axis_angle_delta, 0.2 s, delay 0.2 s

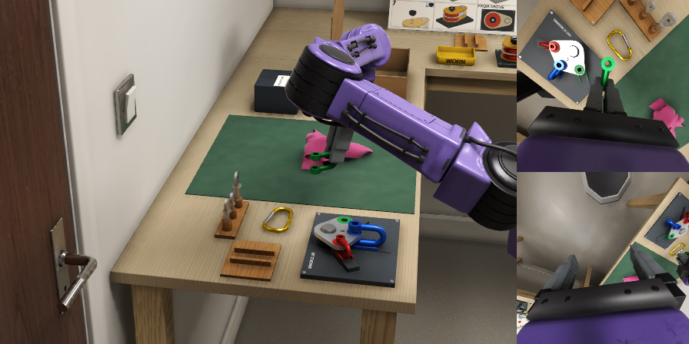R 345 -99 352, 0 0 -100, 0 100 0, 94. L 528 223 144, 1 26 -97, 100 -7 -1, 10. Camera -700 1032 839, 79 -42 -45, -47 -88 0

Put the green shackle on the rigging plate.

right position: 0.0 0.0 0.0; rotation: 0.91 -0.41 -0.01 0.1
left position: -3.3 -6.6 -3.7; rotation: 0.00 -0.02 1.00 22.8; gripper: 0.0
